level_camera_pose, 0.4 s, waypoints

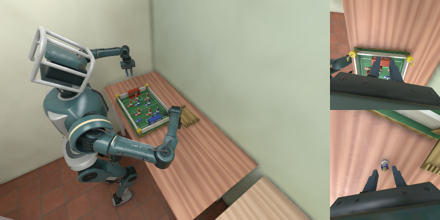R 70 847 611, 0 100 0, 42 0 91, 39. L -291 721 1117, 0 100 -1, 91 0 42, 25. Base. Camera 925, 1 72 70, 100 -1 0
R517712403500600500542500591039 L427680529500600499591500542025 B500500500

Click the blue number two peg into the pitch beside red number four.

R517722403500600500541500591038
